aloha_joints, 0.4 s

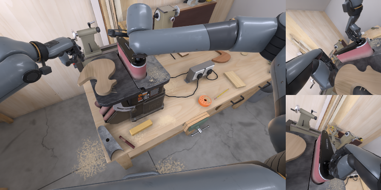R joints 87 53 -82 112 56 -79 94, 606 -44 1212, 0 2 -100, 98 -19 0, 16, tips 14 32 123, 25 63 124, 6 64 124, -14 59 121. L joints 18 75 -19 127 62 -37 18, 584 198 1232, 34 -24 -91, -74 53 -42, 0, tips 23 -44 81, 24 -48 124, 6 -44 75, -13 -40 67. Torso joints 836. Base. Head -7 54. Camera 121 -9 1580, 58 -7 -81, -12 -99 0
[0.314, 1.308, -0.328, 2.215, 1.088, -0.649, 0.313, 0.00, 0.023, -0.044, 0.081, 0.024, -0.048, 0.124, 0.006, -0.044, 0.075, -0.013, -0.040, 0.067, 1.510, 0.920, -1.437, 1.955, 0.979, -1.376, 1.648, 0.16, 0.014, 0.032, 0.123, 0.025, 0.063, 0.124, 0.006, 0.064, 0.124, -0.014, 0.059, 0.121, 0.836, 0.000, 0.000, 0.000, -0.119, 0.951]

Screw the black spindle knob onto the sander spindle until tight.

[0.317, 1.305, -0.331, 2.212, 1.090, -0.649, 0.311, 0.00, 0.023, -0.044, 0.081, 0.023, -0.047, 0.123, 0.006, -0.044, 0.075, -0.013, -0.040, 0.067, 1.624, 0.633, -1.475, 1.657, 1.236, -1.822, 2.310, 0.01, 0.023, 0.068, 0.105, 0.023, 0.042, 0.114, 0.006, 0.051, 0.119, -0.014, 0.058, 0.120, 0.836, 0.000, 0.000, -0.001, -0.118, 0.950]
